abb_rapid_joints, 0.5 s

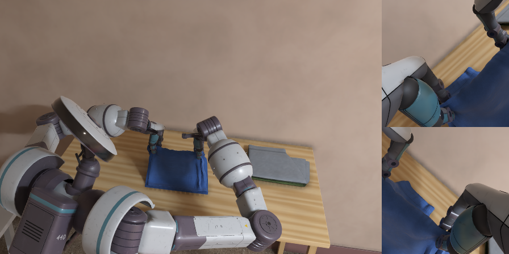R joints 104 43 -53 112 62 -77 24, 774 -84 147, 9 4 -99, 81 57 10, 4, tips 23 38 154, 31 62 155, 7 63 155. L joints 113 41 -65 127 46 -106 77, 696 95 146, 8 5 -100, -99 -14 -9, 3, tips 22 -39 153, 32 -62 155, 5 -63 154. Torso joints 268. Base. Camera -624 -811 1224, 75 42 -52, 51 -86 5
T_ROB_R: MoveAbsJ [103.9,42.7,-52.7,112.2,62.3,-77.0,24.3], vmax, fine, tool0;
T_ROB_R: g_MoveTo 3.8;
T_ROB_R: Set_thumb [23.0,38.2,154.0];
T_ROB_R: Set_index [31.5,62.1,154.8];
T_ROB_R: Set_middle [7.1,62.7,155.0];
T_ROB_L: MoveAbsJ [112.7,41.1,-65.3,126.6,46.3,-106.0,77.0], vmax, fine, tool0;
T_ROB_L: g_MoveTo 2.6;
T_ROB_L: Set_thumb [21.9,-39.4,153.4];
T_ROB_L: Set_index [31.7,-61.7,154.7];
T_ROB_L: Set_middle [4.7,-63.2,154.2];
Set_torso [267.7];
Set_base [0.0,0.0,0.0];

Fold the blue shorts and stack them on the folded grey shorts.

T_ROB_R: MoveAbsJ [106.9,42.5,-50.6,112.8,62.7,-77.5,24.6], vmax, fine, tool0;
T_ROB_R: g_MoveTo 0.0;
T_ROB_R: Set_thumb [24.7,71.8,142.0];
T_ROB_R: Set_index [28.9,42.0,145.5];
T_ROB_R: Set_middle [6.8,51.8,149.4];
T_ROB_L: MoveAbsJ [121.7,41.6,-69.3,126.7,49.3,-105.8,78.6], vmax, fine, tool0;
T_ROB_L: g_MoveTo 0.0;
T_ROB_L: Set_thumb [24.5,-69.7,142.2];
T_ROB_L: Set_index [28.1,-41.9,145.6];
T_ROB_L: Set_middle [6.6,-52.2,149.2];
Set_torso [268.8];
Set_base [0.2,0.1,0.0];
